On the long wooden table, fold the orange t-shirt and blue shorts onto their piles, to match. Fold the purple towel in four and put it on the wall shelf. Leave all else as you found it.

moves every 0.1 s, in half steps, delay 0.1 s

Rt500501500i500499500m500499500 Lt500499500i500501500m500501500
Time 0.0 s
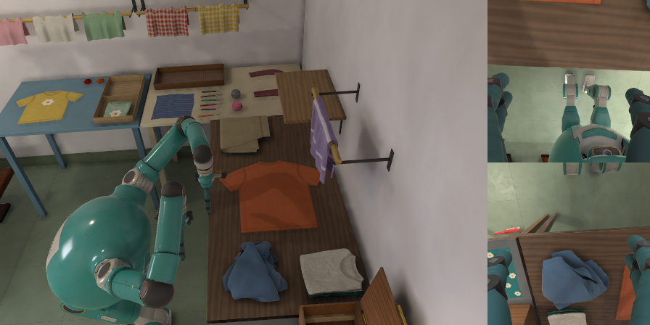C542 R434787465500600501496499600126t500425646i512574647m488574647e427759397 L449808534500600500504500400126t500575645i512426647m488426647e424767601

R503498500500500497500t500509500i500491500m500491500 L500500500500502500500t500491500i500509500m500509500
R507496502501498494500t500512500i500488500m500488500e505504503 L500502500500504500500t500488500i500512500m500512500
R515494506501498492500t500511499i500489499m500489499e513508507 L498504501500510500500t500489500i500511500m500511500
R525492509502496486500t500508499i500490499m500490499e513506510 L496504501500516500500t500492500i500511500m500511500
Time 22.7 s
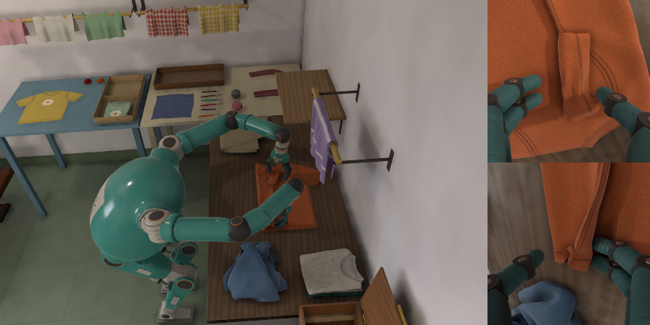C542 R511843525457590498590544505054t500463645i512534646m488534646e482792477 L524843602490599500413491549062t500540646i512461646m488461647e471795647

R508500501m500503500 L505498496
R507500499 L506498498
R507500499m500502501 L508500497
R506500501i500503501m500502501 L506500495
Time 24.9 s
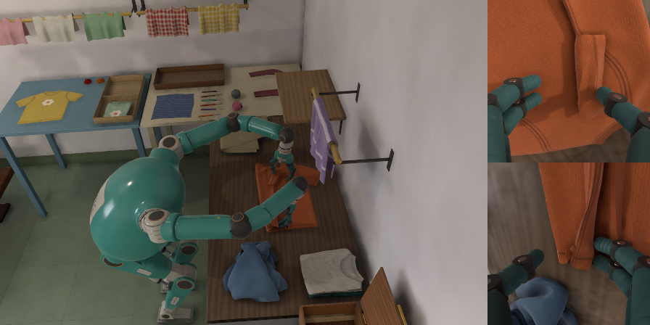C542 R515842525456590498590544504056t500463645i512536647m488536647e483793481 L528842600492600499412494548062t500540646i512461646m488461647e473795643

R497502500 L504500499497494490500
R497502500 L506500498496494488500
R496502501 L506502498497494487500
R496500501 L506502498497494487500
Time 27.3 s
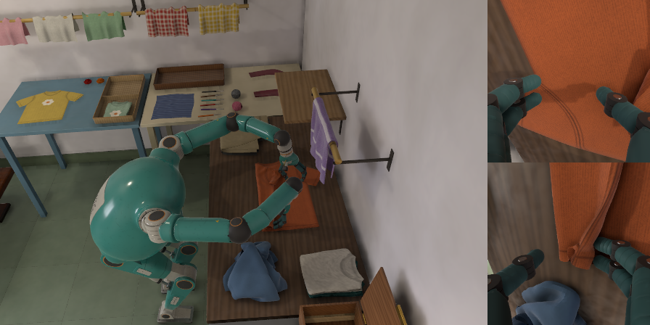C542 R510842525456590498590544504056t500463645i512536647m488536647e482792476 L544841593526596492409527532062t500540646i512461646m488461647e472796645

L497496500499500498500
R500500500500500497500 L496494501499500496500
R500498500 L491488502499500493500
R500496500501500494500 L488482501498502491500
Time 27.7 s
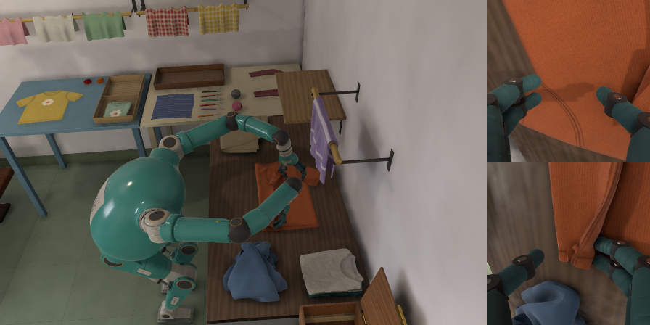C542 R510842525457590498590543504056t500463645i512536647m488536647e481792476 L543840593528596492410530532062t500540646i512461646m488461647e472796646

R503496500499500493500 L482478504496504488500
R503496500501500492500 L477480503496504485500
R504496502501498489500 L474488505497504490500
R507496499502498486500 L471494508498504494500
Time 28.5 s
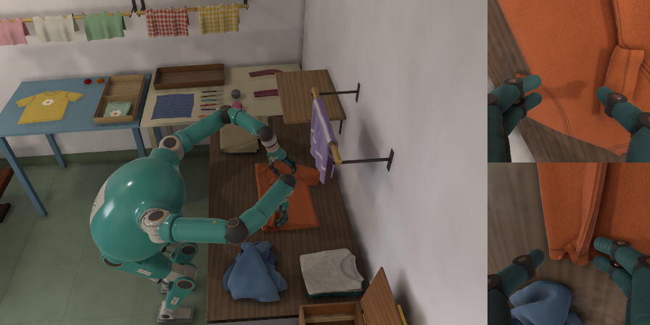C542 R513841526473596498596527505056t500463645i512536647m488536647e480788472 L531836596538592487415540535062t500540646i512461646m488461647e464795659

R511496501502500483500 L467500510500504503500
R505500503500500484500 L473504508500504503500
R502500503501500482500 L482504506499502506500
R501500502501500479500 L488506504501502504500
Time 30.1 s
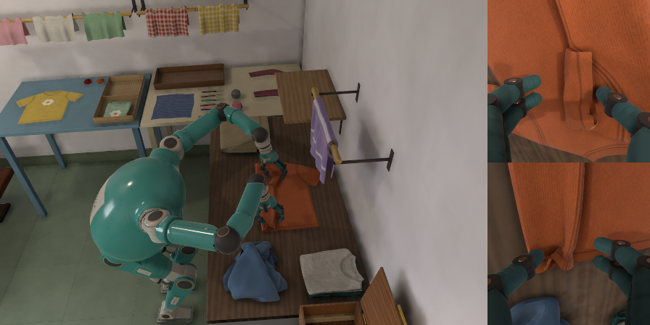C542 R514841528524597501597476505056t500463645i512536647m488536647e473784459 L522842599530594485415534540062t500540646i512461646m488461647e459796666

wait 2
R500502500 L502500499
R500502497 L503500498
R501506494500500497500e495496494 L506502498
R502508493 L508502497
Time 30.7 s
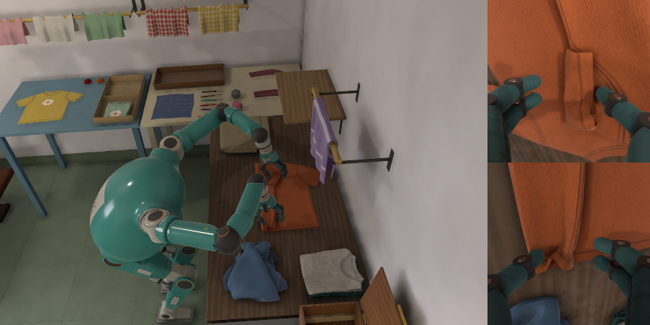C542 R514841527524597501597476505056t500463645i512536647m488536647e472783458 L522843598530594485415534540062t500540646i512461646m488461647e459796665

R505506493500500497500 L511502494
R505508493500500497500 L514502492
R506506495500500497500 L515502493
R509502498500500497500 L517500492
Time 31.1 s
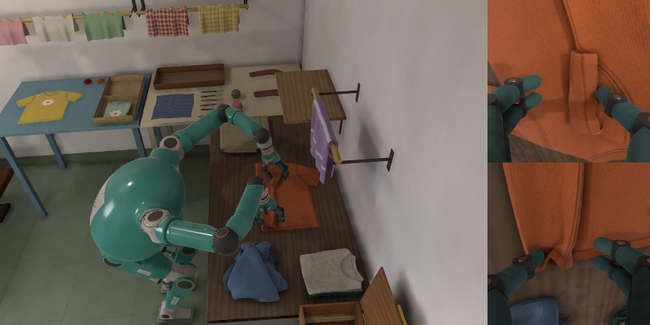C542 R514843526527596501596473505056t500463645i512536647m488536647e472784457 L524843597530594485415534540062t500540646i512461646m488461647e461796663

R512500499 L517500489
R514502499 L518500491502498499500
R514502499 L517500492
R516500500 L517500492
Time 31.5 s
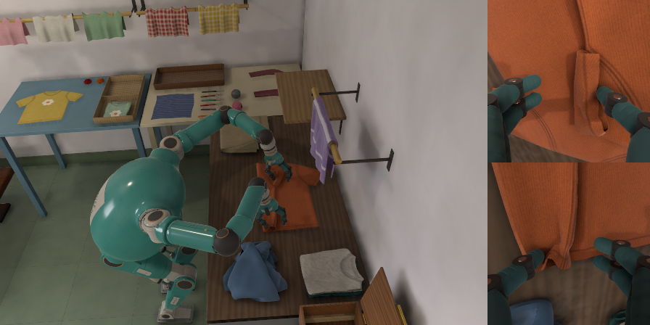C542 R517843525527596501596473505056t500463645i512536647m488536647e472784457 L528843595531594485415534539062t500541646i512461646m488461647e464797660

R516500500 L517500492
R516500500 L518500491
R516500500 L517500489500498500500
R516500500 L517500489
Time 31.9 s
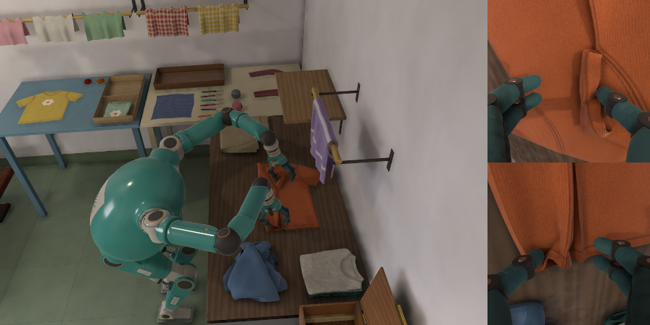C542 R520843526527596501596473505056t500463645i512536647m488536647e473785458 L532843594531594485415534539062t500541646i512461646m488461647e466797658

R516500500 L517500492
R516500500 L517498492499498498500
R516500500 L518498491
R516500500 L518500491500496500500
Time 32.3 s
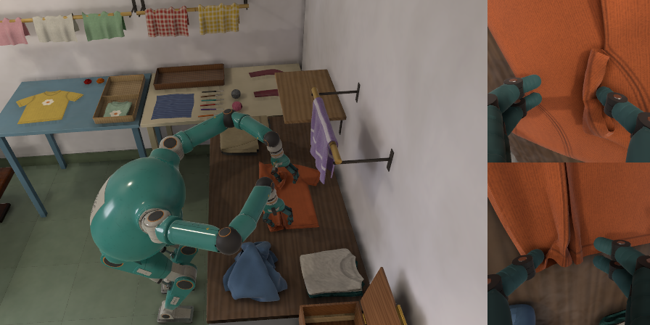C542 R523843526527596501596473505056t500463645i512536647m488536647e474785460 L535843592531594486414534538062t500541646i512461646m488461647e468797654

R516500500 L517500492
R514500502 L517500492
R517500502 L518498491502498499500
R516500500 L517500489500496500500
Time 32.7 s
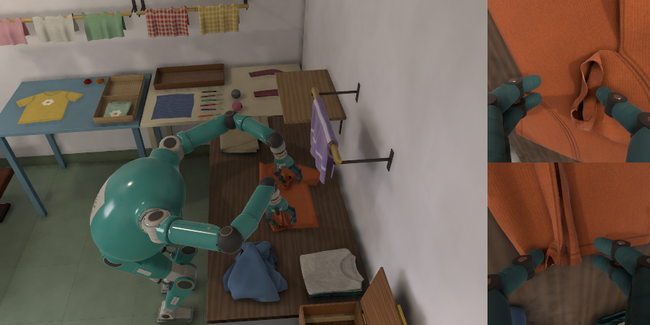C542 R527843526527596501596473505056t500463645i512536647m488536647e475786462 L540843590531594486413534536062t500541646i512461646m488461647e471798649

R514500502 L517500492
R514500502 L515500493500498500500
R511500501 L512498496
R507500499 L509500495
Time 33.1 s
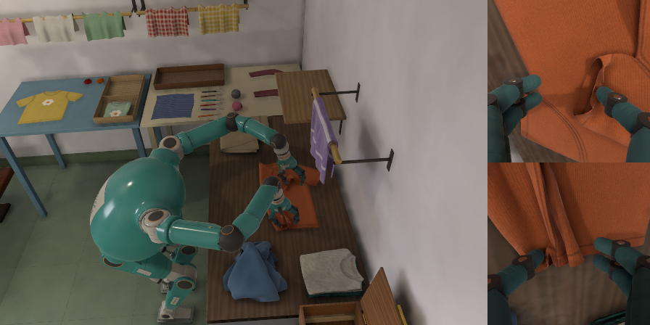C542 R530843526527596501596473505056t500463645i512536647m488536647e476787463 L543842588531594487412534534062t500541646i512461646m488461647e472798646

R506500501e500494503 L506500495
L503500498499498498500
R502500499
L501502502500500500500
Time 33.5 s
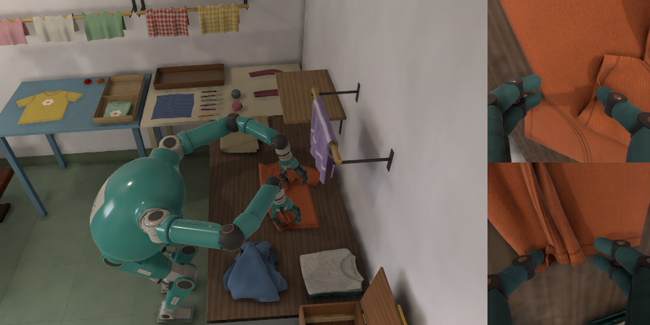C542 R531843526527596501596473505056t500463645i512536647m488536647e476786463 L544842587532594487412535534062t500541646i512461646m488461647e472798646

L500500500
hold
hold
R498500501
R494500499
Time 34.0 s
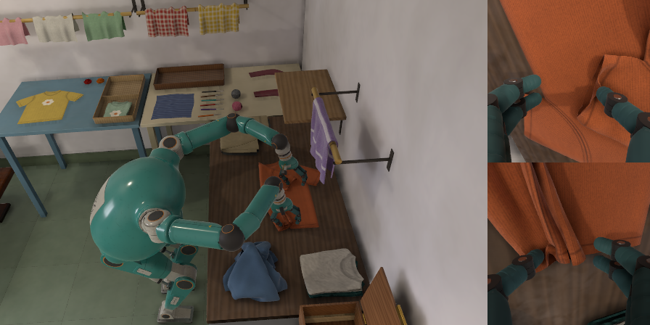C542 R531843526527596501596473505056t500463645i512536647m488536647e476786463 L544842587532594487412534534062t500541646i512461646m488461647e472798645

R487500500
R483500498
R480500498
R479500499
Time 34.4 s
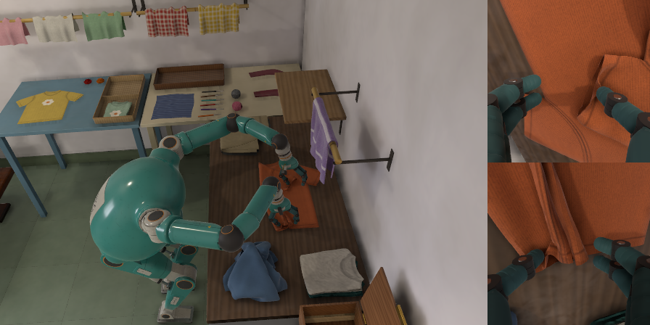C542 R528843526528596501596472505056t500463645i512536647m488536647e475786461 L544842587532594487412534534062t500541646i512461646m488461647e472798645

R477502500
R477502500
R478500497
R478500497
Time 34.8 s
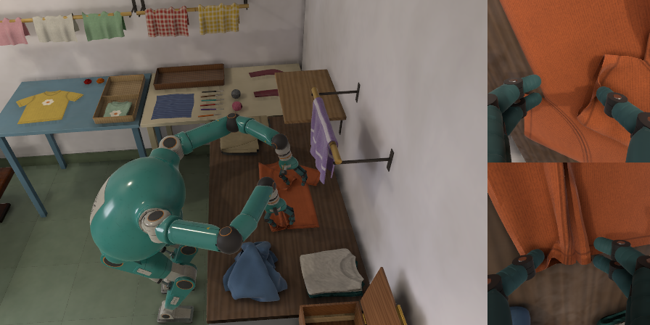C542 R524843526528596501596472505056t500463645i512536647m488536647e474786460 L544842587532594487412534534062t500541646i512461646m488461647e472798645

R477500500
R477500500
R477500500
R477500500t500500501
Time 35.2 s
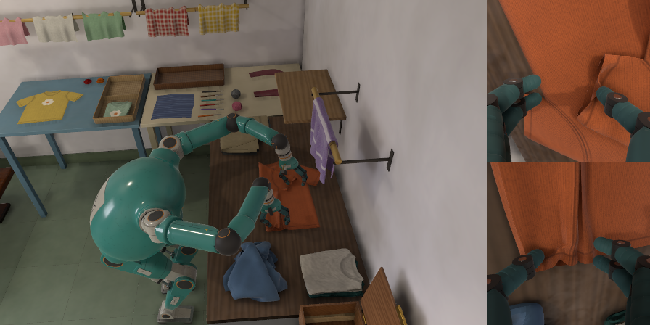C542 R519843525528596501596472505056t500463645i512536647m488536647e472785457 L544842587532594487412534534062t500541646i512461646m488461647e472798645

R478500502
R481500502e495490497
R487500500
R493500501
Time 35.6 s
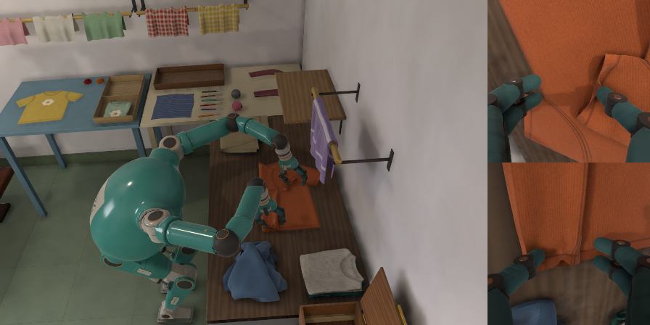C542 R514843526528596501596472505055t500464646i512536647m488536647e471784457 L544842587532594487412534534062t500541646i512461646m488461647e472798645

R497502500
hold
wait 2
Rt500499500 L498494501502498499500t500502500i500497501m500498500
Rt500499499 L498488504500496497500t500503500i500496501m500497500
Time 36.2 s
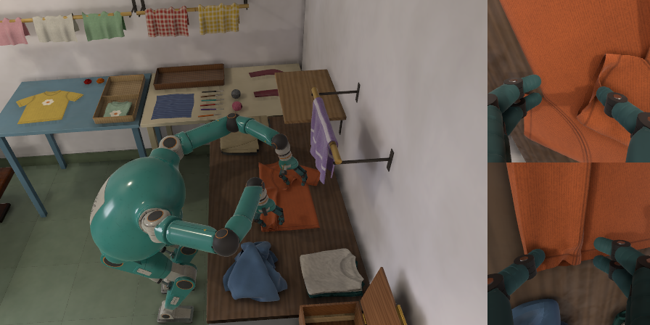C542 R514843526527596501596473505055t500464646i512536647m488536647e471784457 L544842587532594487412534534062t500541646i512461646m488461647e472798645

L493482511500494497500
L490482516500490497500i500498500
L486488524502488503500
L482496532503484510500
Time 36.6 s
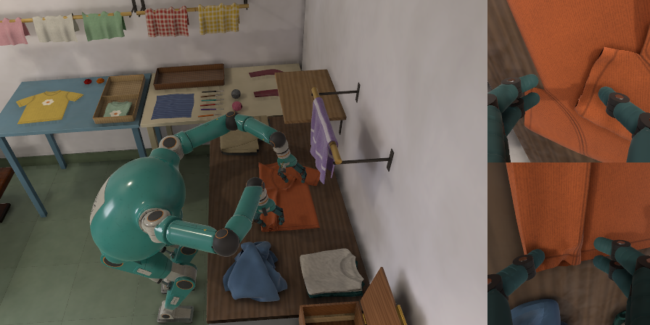C542 R514843526527596501596473505055t500464645i512536647m488536647e471784457 L542839590534593490411536529068t500543646i512458647m488458647e471795648

L477500538504482515500
L475502543502482516500
L472502545501484514500
L470504546501484514500
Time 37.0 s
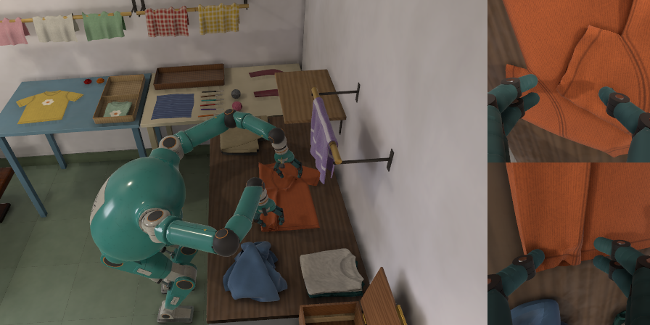C542 R514843526527596501596473505055t500464645i512536647m488536647e471784456 L537839599526597495405526517069t500543646i512457647m488458647e468794652

Rt500499501 L473504547502484516500
L474504545502482516500
Re500500500 L475504543502482516500e488490514
L475506540502484516500
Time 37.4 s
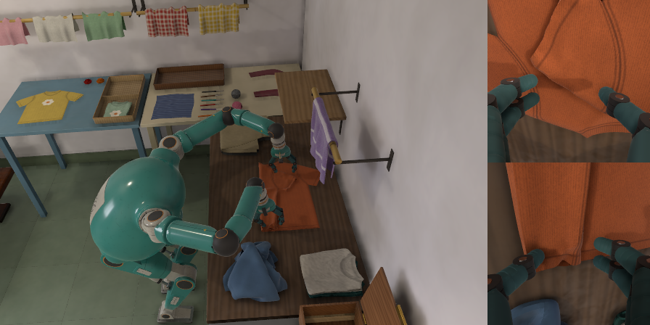C542 R514843526527596501596473505056t500463646i512536647m488536647e471784456 L531840607516599499402517507069t500543646i512457647m488458647e466794656

L479508534501484517500
L482514532499482518500
R500500500t500499500 L484518528499484518500
L486518524500488516500
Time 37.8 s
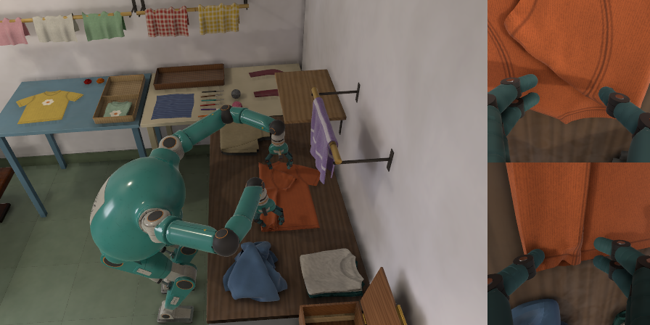C542 R514843526527596501596473505055t500463646i512536647m488536647e471784457 L526842616502600500400502492069t500543646i512457647m488458647e464794658

L491512515500492510500
L496508508499494506500
L500504503500496503500
hold
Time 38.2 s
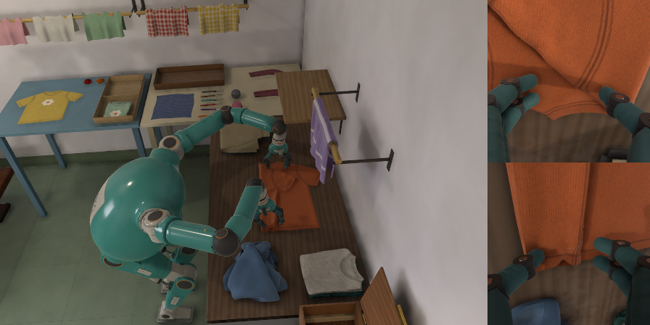C542 R514843526527596501596473505056t500463646i512536647m488536647e471784457 L524845619495600500401495487069t500543646i512457647m488458647e465795658

L500500500
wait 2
L500502500
L500504500
L500504500
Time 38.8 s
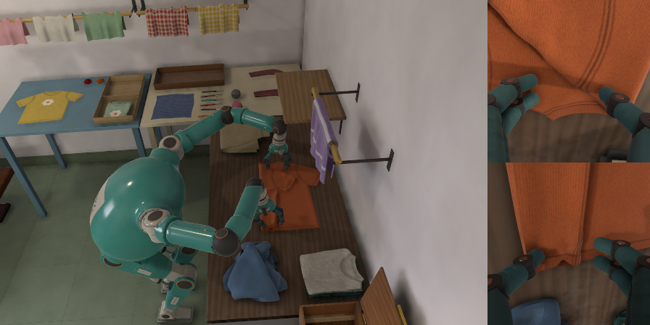C542 R514843526527596501596473505056t500463646i512536647m488536647e471784457 L524845619495600500401495486069t500543646i512457647m488458647e465795658

Rt500499499 L500504500
L500504500
L500504500
L500504500
